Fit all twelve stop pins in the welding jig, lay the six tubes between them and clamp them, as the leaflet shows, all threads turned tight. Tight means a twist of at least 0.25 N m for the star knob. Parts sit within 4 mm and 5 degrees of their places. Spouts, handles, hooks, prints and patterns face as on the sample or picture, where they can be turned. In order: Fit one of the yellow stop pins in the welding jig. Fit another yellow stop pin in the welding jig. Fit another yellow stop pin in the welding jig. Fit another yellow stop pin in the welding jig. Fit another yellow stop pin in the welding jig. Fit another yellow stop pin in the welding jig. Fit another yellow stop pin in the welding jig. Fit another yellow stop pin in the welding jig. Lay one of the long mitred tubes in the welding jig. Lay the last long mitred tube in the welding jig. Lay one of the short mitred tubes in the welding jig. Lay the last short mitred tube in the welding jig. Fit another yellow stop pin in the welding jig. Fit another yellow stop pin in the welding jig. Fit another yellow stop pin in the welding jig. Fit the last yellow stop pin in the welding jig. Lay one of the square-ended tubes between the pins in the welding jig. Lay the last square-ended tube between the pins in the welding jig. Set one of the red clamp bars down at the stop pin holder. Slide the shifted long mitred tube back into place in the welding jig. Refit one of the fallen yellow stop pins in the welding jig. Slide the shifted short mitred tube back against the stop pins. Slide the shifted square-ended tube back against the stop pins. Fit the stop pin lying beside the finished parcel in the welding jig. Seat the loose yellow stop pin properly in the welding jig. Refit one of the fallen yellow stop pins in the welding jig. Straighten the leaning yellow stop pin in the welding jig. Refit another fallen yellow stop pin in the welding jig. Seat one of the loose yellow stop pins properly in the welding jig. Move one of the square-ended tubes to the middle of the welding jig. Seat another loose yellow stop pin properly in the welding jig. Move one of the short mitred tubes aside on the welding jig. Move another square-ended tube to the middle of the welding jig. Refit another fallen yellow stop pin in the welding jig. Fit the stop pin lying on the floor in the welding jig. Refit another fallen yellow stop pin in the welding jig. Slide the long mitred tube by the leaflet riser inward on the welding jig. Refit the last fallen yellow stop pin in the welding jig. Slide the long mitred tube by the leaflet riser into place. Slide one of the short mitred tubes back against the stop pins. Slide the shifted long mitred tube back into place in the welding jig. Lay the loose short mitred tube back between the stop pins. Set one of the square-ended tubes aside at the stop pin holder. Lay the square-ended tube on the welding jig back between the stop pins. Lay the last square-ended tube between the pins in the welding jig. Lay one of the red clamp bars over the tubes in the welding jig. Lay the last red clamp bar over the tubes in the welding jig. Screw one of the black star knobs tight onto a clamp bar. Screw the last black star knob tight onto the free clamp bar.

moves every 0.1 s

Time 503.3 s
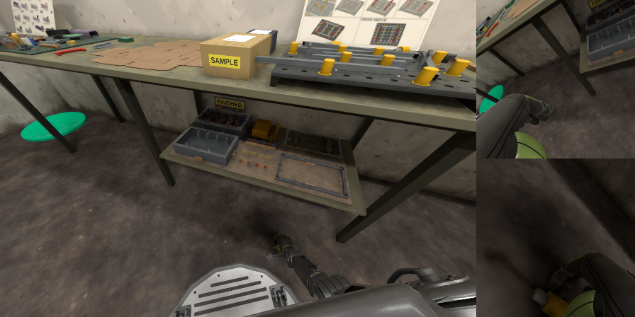C545 R556744319500600499496501600032t515523625i524570626m507570626r490540566l479540559e561631258 L382554281500600499517499401096t515512623i521394624m504394625r487393622l472396602e373544194 E490545

R502500500t500513500i500486500m500487500
Rt500505499i500497499m499498499
Rt501510497i499497498m499498498r500500498l500500499
R501501500t501517494i498494497m499496496r500500497l500500497
Ri499492497m500493497
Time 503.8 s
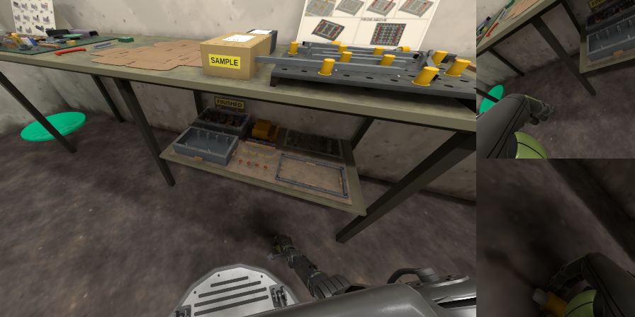C545 R557744319500600499496501600019t515530624i523564625m506565625r490540564l479540557e562631258 L382554281500600499517499401096t515512623i521394624m504394625r487393622l472396602e373544194 E490545

Rt501517494i499490497m500492497r500500497
Rt502516495r500500497l501501498
R500499500l501501498
R500494500r500500497l501501498
R499488500
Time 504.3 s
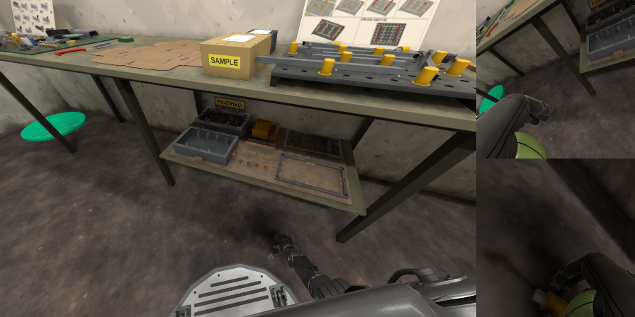C545 R557743319500600499497501600019t515530624i524564625m506564625r490540560l479541554e562632256 L382554281500600499517499401096t515512623i521394624m504394625r487393622l472396602e373544194 E490545

R499481499r500501497l500500498
R498476496
R498472491
R496470487r500501498l500501498
R497474488
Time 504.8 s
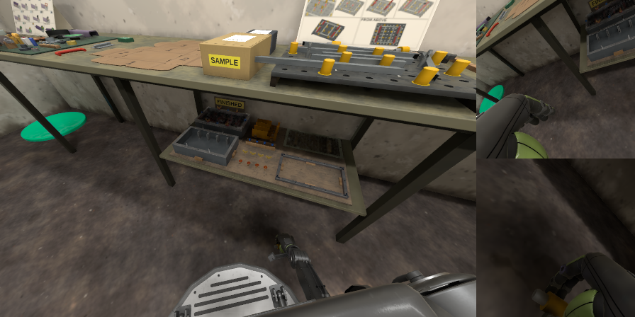C545 R556730316500600499496501600019t515530624i524564625m506564625r490541558l479541552e559632236 L382554281500600499517499401096t515512623i521394624m504394625r487393622l472396602e373544194 E490545

R497481492
R498490497r500501499
R499497499
R500500500
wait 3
R500499500
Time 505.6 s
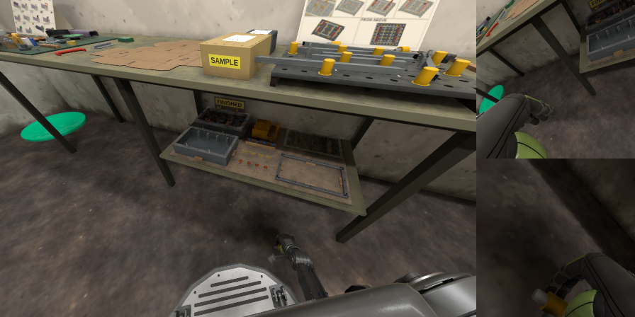C545 R555725313500600499496501600019t515530624i524564625m506564625r490542556l478542551e558632230 L382554281500600499517499401096t515512623i521394624m504394625r487393622l472396602e373544194 E490545

R500497500 L501496501e500498499
R500494500e499494500 L501493501e500493499
R500490501e499490500 L501490501e501489499
R500487501e500487500 L500487501e501487498
R500484500e500484500 L500483501e501483499
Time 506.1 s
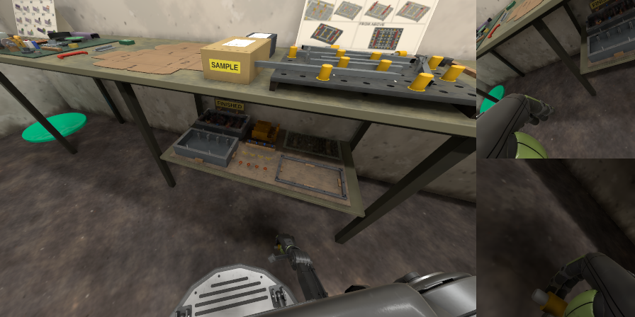C545 R555725313500600499496501600019t515530624i524564625m506564625r490542556l478542551e558632230 L382553281500600499517499401096t515512623i521394624m504394625r487393622l472396602e373544194 E490545

R500481500e500481499 L501480501e500481499
R500478500e500479498 L501477501e500480500
R501475500e500479497 L501475501e499480502
R501475500e499479497 L501475501e499480502
R500477500e499479498 L501477501e499479501
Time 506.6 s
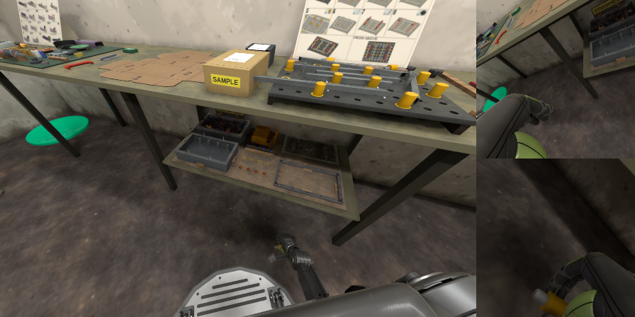C545 R555724313500600499496501600019t515530624i524564625m506564625r490542556l478542551e558631229 L382552281500600499517499402096t515512623i521394624m504394625r487393622l472396602e373544195 E490545

R499478501e500479499 L501477502e500479500
R500479500e500479499 L500478502e500479500
R501479500e500479500 L500479501e500480499
R500479500e500479500 L501479501e501479498
R500480501e500479501 L501479501e501478498
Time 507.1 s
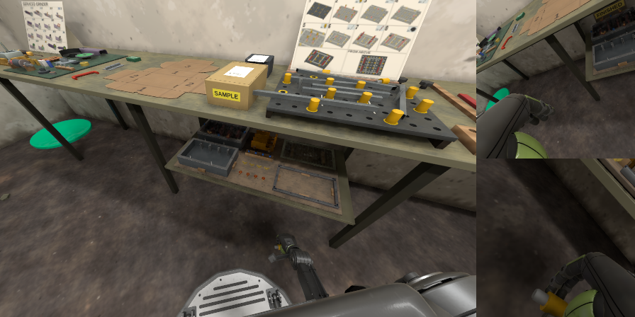C545 R555723313500600499496501600019t515530624i524564625m506564625r490542556l478542551e558631229 L382552281500600499517499401096t515512623i521394624m504394625r487393622l472396602e373544196 E490545

R500479501e500479500 L501479501e501479499
R500479500e500479500 L501479501e501480498
R500478500e500478499 L501478501e500479499
R500479500e500479500 L501479501e501478498
R500478501e500479499 L501477501e500479500
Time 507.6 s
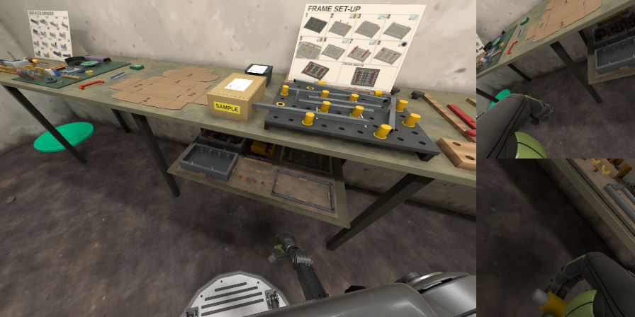C545 R555724313500600499496501600019t515530624i524564625m506564625r490542556l478542551e558631229 L382552281500600499517499401096t515512623i521394624m504394625r487393622l472396602e373544196 E490545

R500479501e500479499 L501478501e500480500
R501479500t502517495m500493499r499501500e500479500 L501479501e500479499
R501480500e500478500 L500479501e501478498
R500478500e500478499 L500477501e500478499
R500478501e500479500 L501478501e500479499
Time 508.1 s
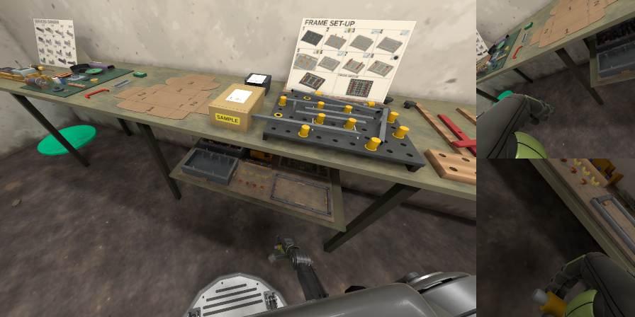C545 R555724313500600499496501600019t515530624i524564625m507564626r490543556l478542551e558630229 L382552281500600499517499401096t515512623i521394624m504394625r487393622l472396602e373543196 E490545

R500479501e500479500 L501479502e501478499
R500480500e500480500 L501480502e501479498
R500478500e500480499 L501478501e500480500
R501478500e500479499 L501478501e500480500
R501480501e499479501 L501479501e501479499
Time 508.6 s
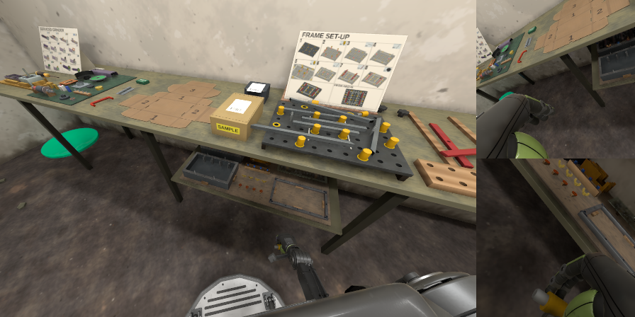C545 R555723313500600499496501600019t515530624i524564625m507564626r490543556l478542551e558630229 L382552281500600499517499401096t515512623i521394624m504394625r487393622l472396602e373543196 E490545

R500480501e499479500 L501479501e500479499
R500479501m499493497e500479500 L501479501e500479499
R500479500e500479499 L501478501e500479499
R500479500e500479499 L501478501e500479500
R500478500e500479499 L501478501e500479500
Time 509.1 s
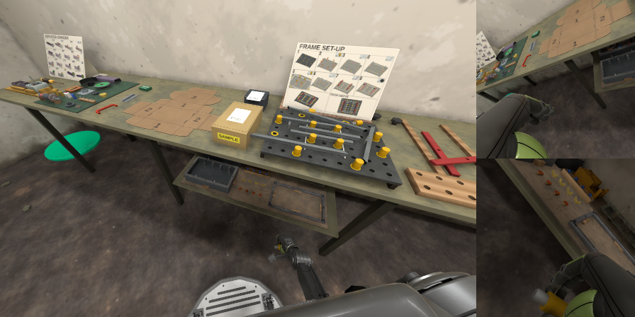C545 R555724313500600499496501600019t515530624i524564625m506564626r490543556l478542551e558631229 L382552281500600499517499401096t515512623i521394624m504394625r487393622l472396602e373544195 E490545

R501479500e500479500 L501479502e500479499
R501478501e500479500 L501478502e500478500
R500479501e500479500 L501479501e500479499
R500479501e500479500 L501479501e500480499
R501478500e500479500 L500477501e500479500
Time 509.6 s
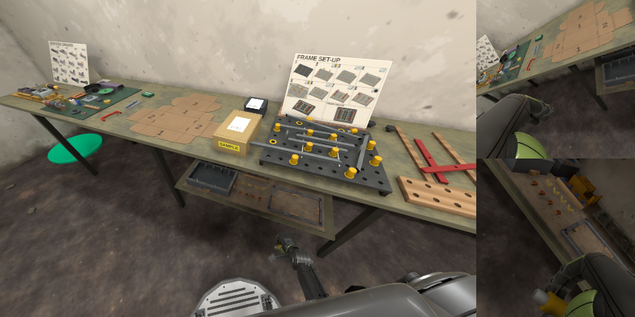C545 R555724313500600499496501600019t515530624i524564625m506564626r490543556l478542551e558631229 L383552281500600499517499401096t515512623i521394624m504394625r487393622l472396602e373544195 E490545

R501478501e500479500 L500477501e500478500
R500480500e500479500 L501480501e501479499
R500479501e499479500 L501479501e501479499
R501480501e499479501 L501479501e501479499
R500482501e500479502 L501482501e502478497
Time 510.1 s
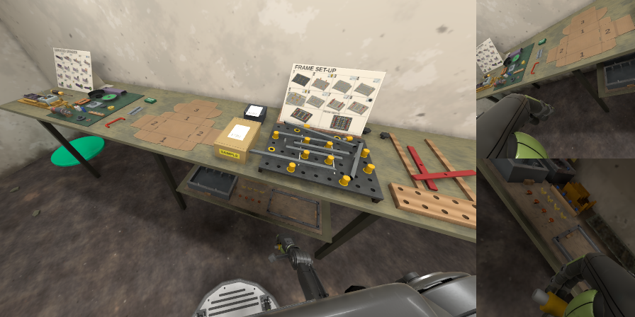C545 R555724313500600499496501600019t515530624i524564625m506564626r490543556l478542551e558631229 L382552281500600499517499401096t515512623i521394624m504394625r487393622l472396602e373544195 E490545

R500486500e501481503 L501486501e502480495
R501489500e500486502 L501489501e501486497
R501493500e500492500 L501492501e500492499
R500496500 L501495501e500497499
hold
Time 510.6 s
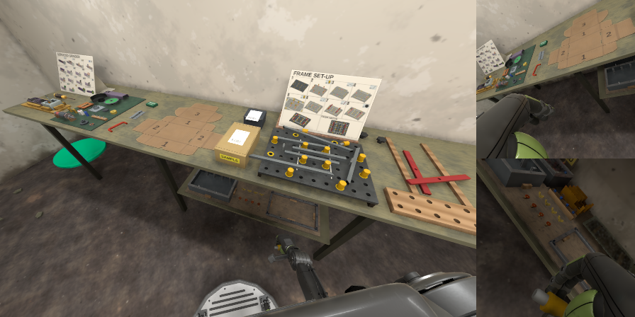C545 R555726313500600499496501600019t515530624i524564625m506564626r490543556l478542551e558632230 L382554281500600499517499401096t515512623i521394624m504394625r487393622l472396602e374544194 E490545

hold
hold
R502498500
R507493499500501500500
R514487497501502499500
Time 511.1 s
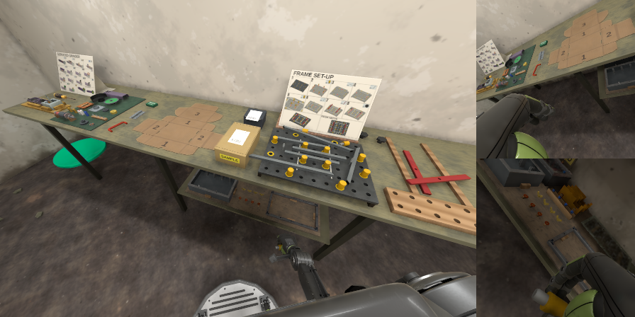C545 R557724313500600500497500600019t515530624i524564625m506564626r490543556l478542551e559631229 L382554281500600499517499401096t515512623i521394624m504394625r487393622l472396602e374543194 E490545

R525478494501504499500
R535471491501506499500
R540466490501507498500
R542465490501507498500e521489476
R543464490501508498500e533485477
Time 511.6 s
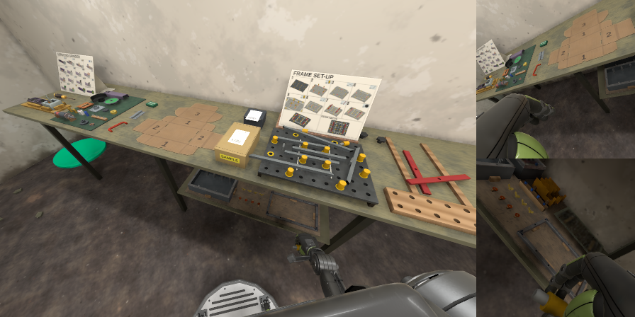C545 R576707308504600502509498600019t515530624i524564625m506564626r490543556l478542551e566627217 L382554281500600499517499401096t515512623i521394624m504394625r487393622l472396602e374543194 E490545

R542464490501508498500e534483479
R539464490501507498500i498491498m500492497e524484480
R539462490501508498500e516485481
R537460489501509498500
R535459489501509497500
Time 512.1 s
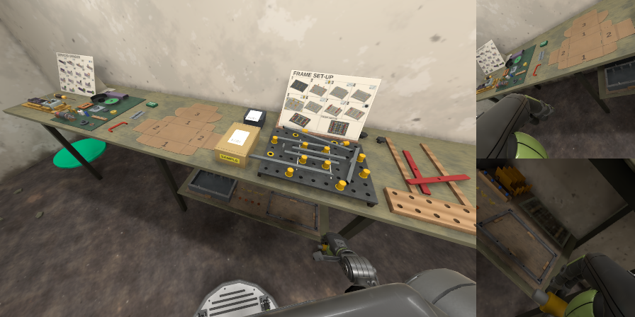C545 R597687302508600503524495597019t515530624i523564626m507564625r490543556l478542551e578619207 L382554281500600499517499401096t515512623i521394624m504394625r487393622l472396602e373543194 E490545

R534458488501509497500
R532456488501509498500
R530455488500510498500
R528454488500510497500
R527454488500510497500
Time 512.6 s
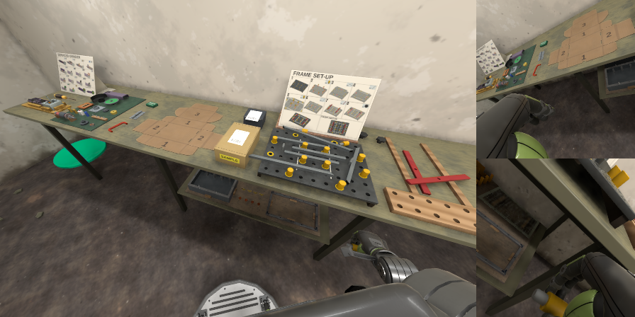C545 R612666296513599503539493592019t515530624i523564626m507564625r490543556l478542551e581612198 L382554281500600499517499401096t515512623i521394624m504394625r487393622l472396602e373543194 E490545

R526453489500510498500
R524451493500509499500
R521449498500507499500
R516449508499503500500
R511450518499498502500
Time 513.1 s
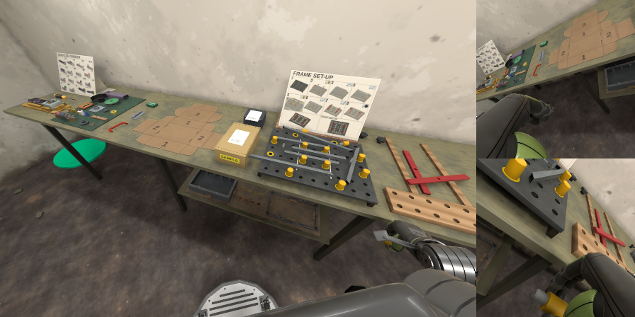C545 R624637294514599501550492586019t515530624i523564626m507564625r490543556l478542551e591606198 L382554281500600499517499401096t515512623i521394624m504394625r487393622l472396602e373543194 E490545

R504454529499494503500
R497458536499491504500
R492462542499488505500e544483542
R489467544499486506500
R488469544499486506500
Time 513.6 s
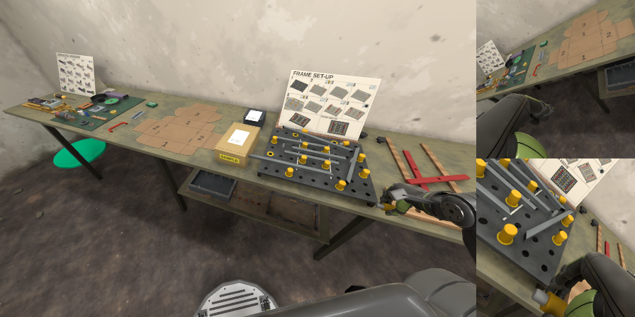C545 R620617314505600501532498595019t515530624i523564626m507564625r490543556l478542551e614598218 L382554281500600499517499401096t515512623i521394624m504394625r487393622l472396602e373543194 E490545

R489471541498487505500
R491477532499490504500
R494484521499493503500
R497492510
hold
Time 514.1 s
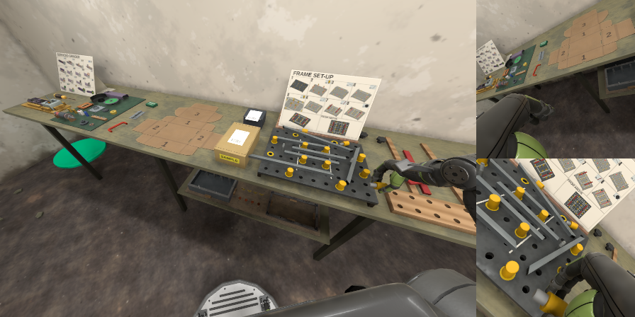C545 R617608326500600499519501598019t515530624i523564626m507564625r490543556l478542551e623589234 L382554281500600499517499401096t515512623i521394624m504394625r487393622l472396602e373543193 E490545

hold
hold
hold
B503495496
B509485488
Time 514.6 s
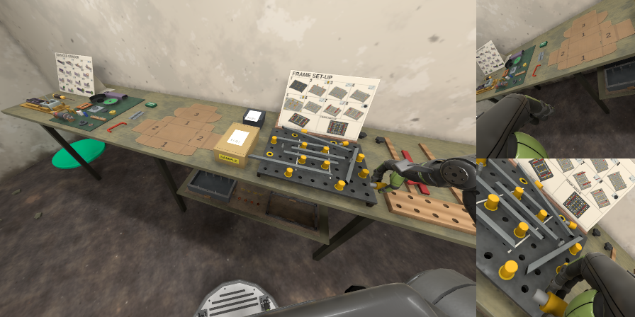C545 R617608326500600499519501598019t515530624i523564626m507564625r490543556l478542551e624590234 L382554281500600499517499401096t515512623i521394624m504394625r487393622l472396602e374543194 E490545

B516474479
B521465472
B526456466
B530450461
B532445457
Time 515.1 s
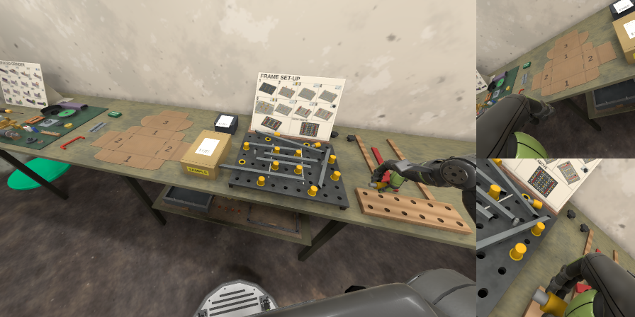C545 R617608326500600499519501598019t515530624i523564626m507564625r490543556l478542551e621590234 L383554281500600499517499401096t515512623i521394624m504394625r487393622l472396602e371544190 E490545

B533443456
B533443455
B532445457
B529450460
B526455464
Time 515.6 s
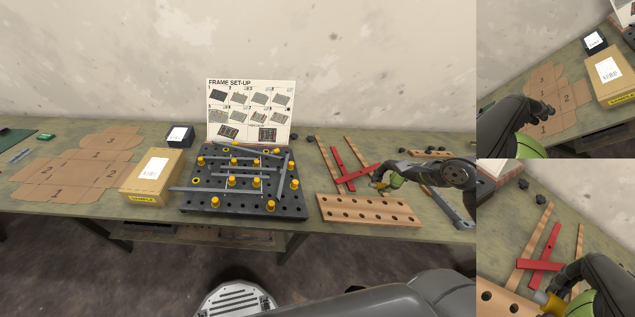C545 R617609326499600499519501598019t515530624i523564626m507564625r490543556l478542551e620590233 L382553281500600499517499401096t515512623i521394624m504394625r487393622l472396602e371543189 E490545

B522463470
B517472478
B511483486
B504493495
hold
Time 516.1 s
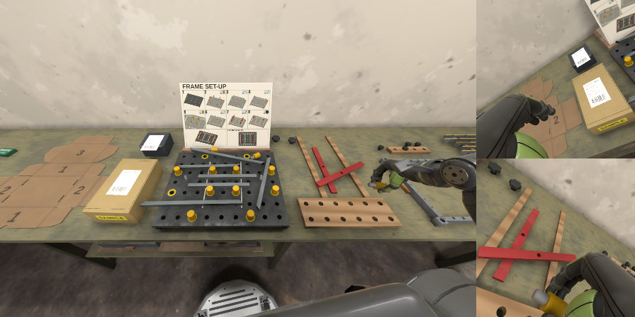C545 R616609325500600499519501598019t515530624i523564626m507564625r490543556l478542551e622590233 L381554280500600499517499402096t515512623i521394624m504394625r487393622l472396602e372543192 E490545

hold
hold
hold
hold
hold
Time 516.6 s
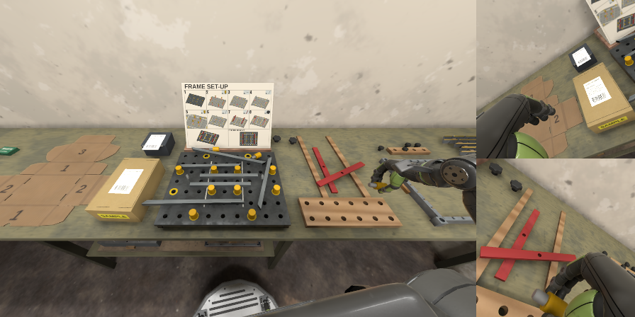C545 R617608326500600499519501598019t515530624i523564626m507564625r490543556l478542551e623590234 L382554281500600499517499401096t515512623i521394624m504394625r487393622l472396602e373543193 E490545

hold
hold
R492500504500498500500
R484503509500495500500
R472506517500491500500
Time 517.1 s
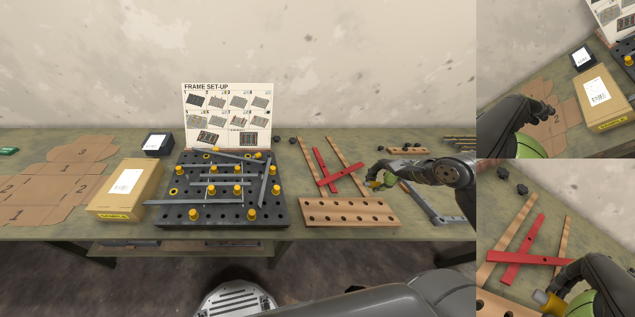C545 R612609328500600499514501599019t515530624i523564626m507564625r490543556l478542551e624589236 L382554281500600499517499401096t515512623i521394624m504394625r487393622l472396602e373543194 E490545

R462509523500487500500
R455510527500485499500
R453510528500484499500
R455510527501485500500
R457509525501486501500m499492496e509454537
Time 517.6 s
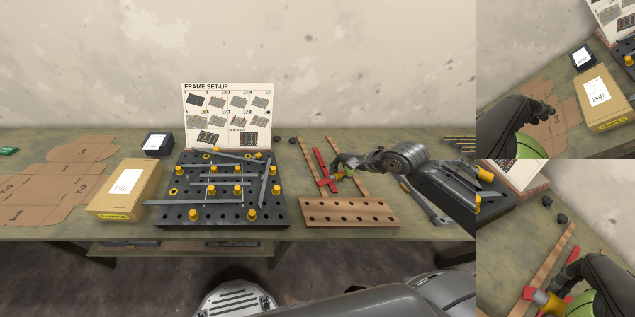C545 R589616342501600499487501599019t515530624i523564626m507564625r490543556l478542551e629577251 L382554281500600499517499401096t515512623i521394624m504394625r487393622l472396602e373543193 E490545

R465507520501489501500e507438537
R479504513501493500500e502429532
R484503510501495500500e492419533
R484503509500495501500e485434533
R482503509500494501500e482458531
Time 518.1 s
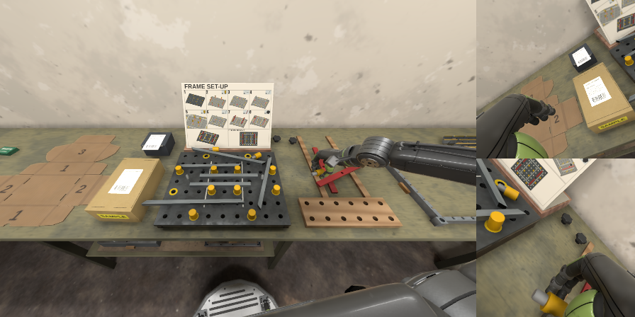C545 R578618349501600499474501597019t515530624i523564626m506564625r490543556l478542551e627540269 L382554281500600499517499401096t515512623i521394624m504394625r487393622l472396602e373543193 E490545

R481504511500494501500e483474528
R474508516500491500500
R467515519500489500500
R472524515501491500500
R485530508501495500500
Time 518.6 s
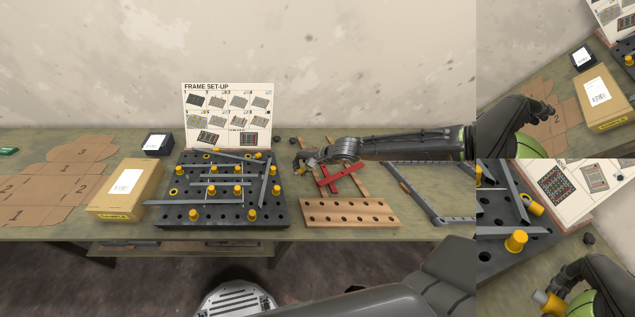C545 R564627356502600499460501592019t515530624i523564626m506564625r490543556l478542551e616532288 L382554281500600499517499401096t515512623i521394624m504394625r487393622l472396602e374543193 E490545

R496527502
R501519500
R502509499
Re499501501
hold
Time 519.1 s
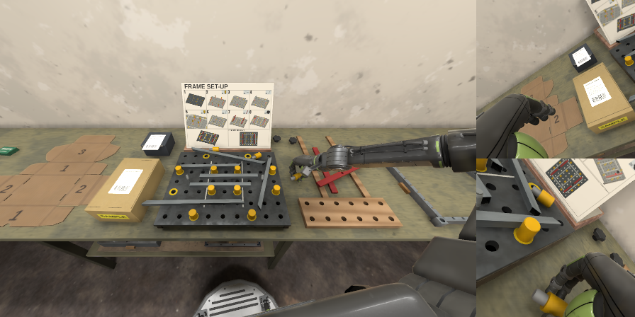C545 R564635357502600500459501591019t515530624i523564626m506563625r490543556l478542551e614538292 L382554281500600499517499401096t515512623i521394624m504394625r487393622l472396602e373543193 E490545

hold
hold
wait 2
R501498499
hold
Rt501517495
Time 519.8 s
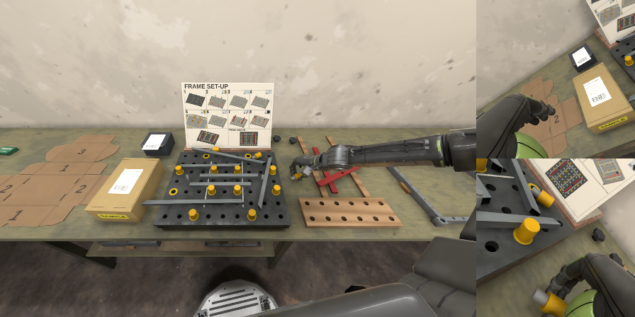C545 R564634357502600500459501591019t515530624i523564626m506563625r490543556l478542551e615538292 L382554281500600499517499401096t515512623i521394624m504394625r487393622l472396602e373543193 E490545

hold
hold
R501502500500500501500
R501506500e497501504
R501508499
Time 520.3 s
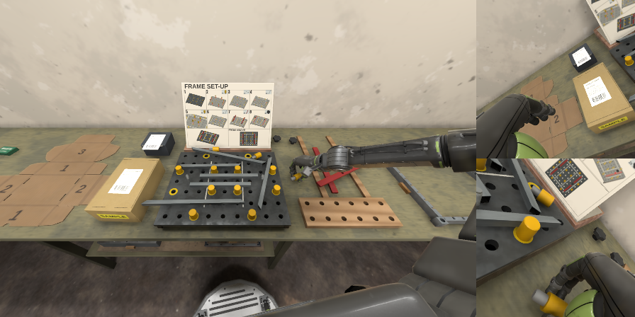C545 R564636357501600500459500591019t515530624i523563626m506563625r490543556l478542551e614538293 L382554281500600499517499401096t515512623i521394624m504394625r487393622l472396602e373543193 E490545

R500508499499500501500
R500506500
R500504500
hold
hold
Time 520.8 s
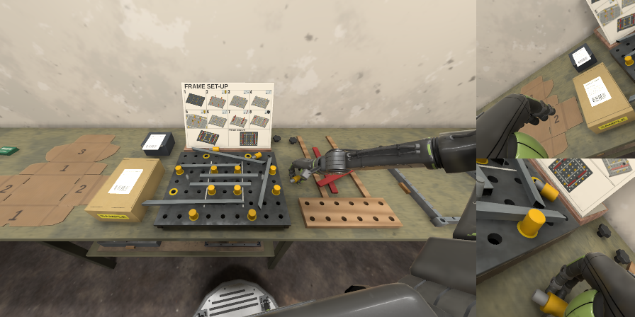C545 R564639357500600499459501591019t515530624i523563626m506563625r490543556l478542551e613540294 L382554281500600499517499401096t515512623i521394624m504394625r487393622l472396602e373543193 E490545

hold
R500499499t500509498i500496499m500496499
Rt499500500i500499500m500499500
Rt500498500i500502500m500502500
Rt500496500i500505500m500504500
Rt501494500i500509500m500508500r500499502l500499501
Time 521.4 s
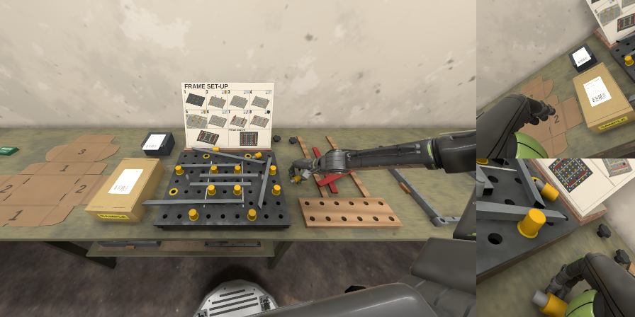C545 R564639357500600499459501591024t514527625i524565626m506566625r490543556l478542551e614540294 L382554281500600499517499401096t515512623i521394624m504394625r487393622l472396602e373543193 E490545

Ri500507500r500500504l501497503
Ri500503500m500504500r500499504l501498505
Rt500499500r500498506l500499503
Rr500498505l500500502
Rr500499504l500500502
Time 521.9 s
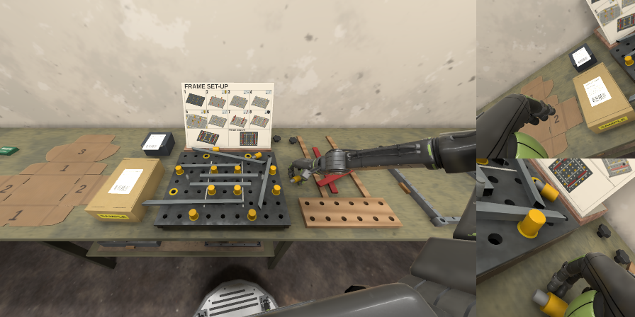C545 R564639357500600499459501591035t515522625i524571626m506572625r490540563l478539555e614540294 L382554281500600499517499401096t515512623i521394624m504394625r487393622l472396602e373543193 E490545

R500496500
R500489500r500500502l501500502
R501480499l501500502
R503471497
R506465493l500500502
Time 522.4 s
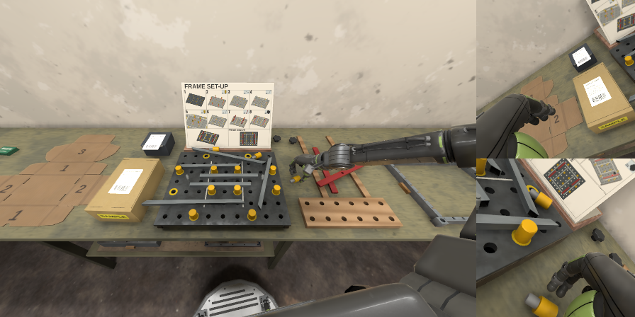C545 R564632356500600499459501591035t515522625i524571626m506572625r490540566l479539558e613533292 L382554281500600499517499401096t515512623i521394624m504394625r487393622l472396602e373543193 E490545

R512462486e499461480
R518462479e496454474
R522462475500499500500e486446474
R523464473
R524464474e453434484
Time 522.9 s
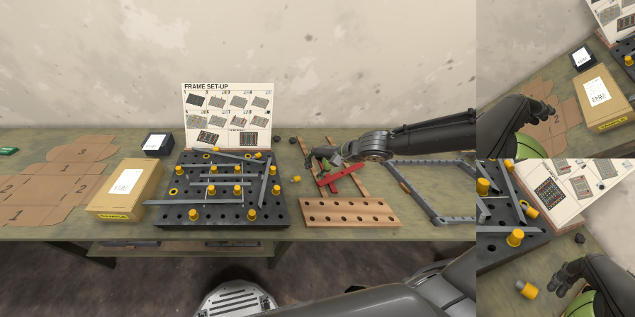C545 R573612346499600500458500591035t515522625i524571626m506572625r490540566l478539560e609509279 L382554281500600499517499401096t515512623i521394624m504394625r487393622l472396602e373543193 E490545

R521469478e453448488
R514479484e469469490
R508489491e485486494
Re493494499
hold
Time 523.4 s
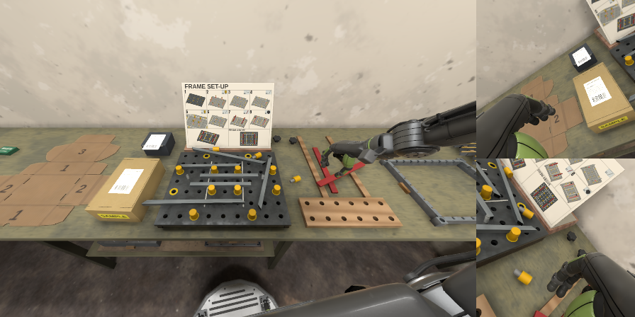C545 R580602339500600500458500591035t515522625i524571626m506572625r490540566l478539560e596493274 L382554281500600499517499401096t515512623i521394624m504394625r487393622l472396602e373543194 E490545

hold
R500500500
hold
hold
R501499501501500500500
R503499504502501499500
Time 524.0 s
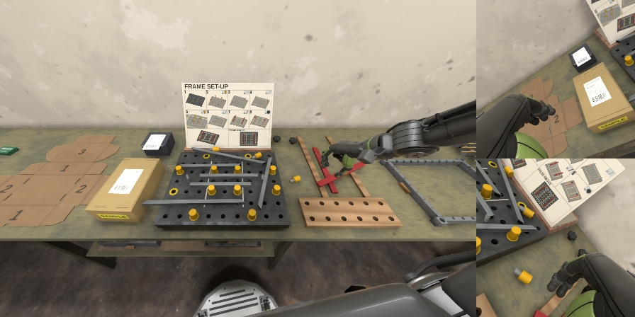C545 R580602339500600500458500591035t515522625i524571626m506572625r490540566l478539560e596493274 L382554281500600499517499401096t515512623i521394624m504394625r487393622l472396602e373543193 E490545

R507498509503502499500
R510497513504504499500
R513496516506505498500
R515495518506506498500
R517495518506507498500e529523488
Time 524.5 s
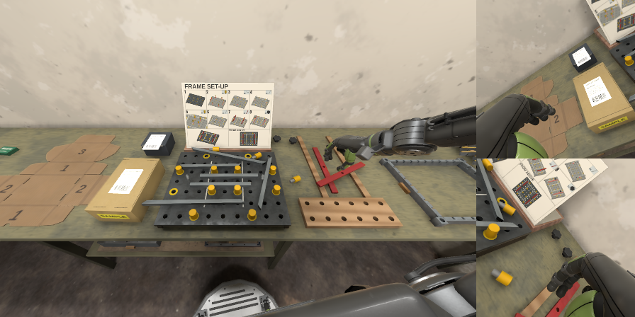C545 R586601346503600508465494593035t515522625i524571626m506572625r490540566l478539560e605499270 L382554281500600499517499401096t515512623i521394624m504394625r487393622l472396602e373543193 E490545

R518496518505508498500e534530485
R518498515503509499500e536537484
R517499512500508501500e533541486
R513501509498507502500e531546488
R508503506496505504500e527549490
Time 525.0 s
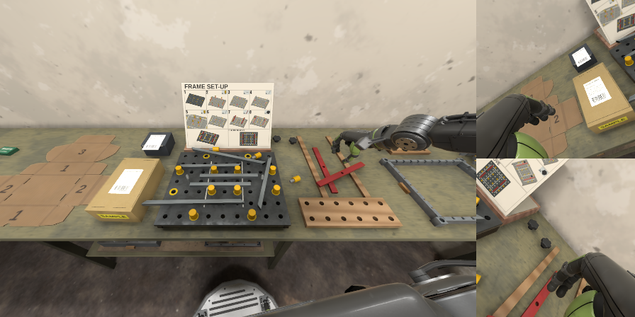C545 R594600354504599510479491597035t515522625i524571626m506572625r490540566l478539560e622519263 L382554281500600499517499401096t515512623i521394624m504394625r487393622l472396602e373543193 E490545

R503505503494503505500e522551493
R496506499492500507500e517552497
R491505496491497508500e512550499
R486504494491494510500e507548502
R482503493491491510500
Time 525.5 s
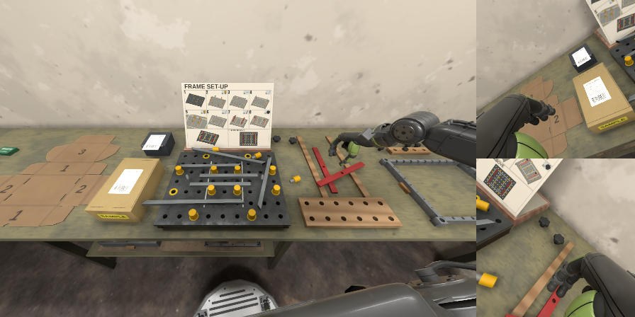C545 R591603352490599496478502597035t515522625i524571626m506572625r490540566l478539560e630545261 L382554281500600499517499401096t515512623i521394624m504394625r487393622l472396602e373543193 E490545

R481501492492489510500e500546507
R481500491494489510500e497533507
R482498493496490509500e496528506
R484498493496490508500e495527507
R488496494497492507500e495521506
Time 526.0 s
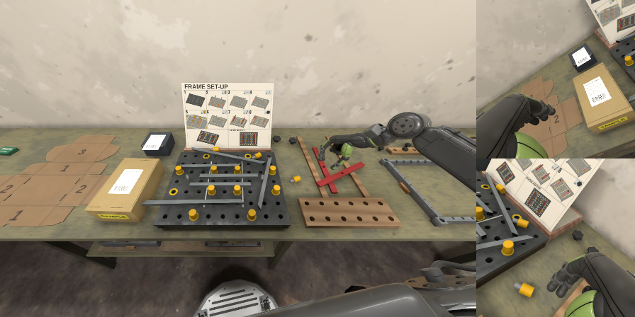C545 R581603348475595482458506591035t515522625i524571626m506572625r490540566l478539560e629565265 L382554281500600499517499401096t515512623i521394624m504394625r487393622l472396602e373543193 E490545

R491497495498494505500e496514505
R495499498e498507502
R498499499500499501500
hold
hold
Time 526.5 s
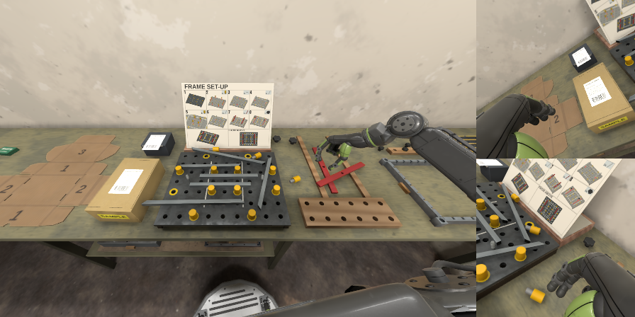C545 R578602347472594479453505588035t515522625i524571626m506572625r490540566l478539560e628569266 L382554281500600499517499401096t515512623i521394624m504394625r487393622l472396602e373543193 E490545

hold
R499506503500500502500
R497513506500500506500
R493524511499501511500
R491534515498501516500
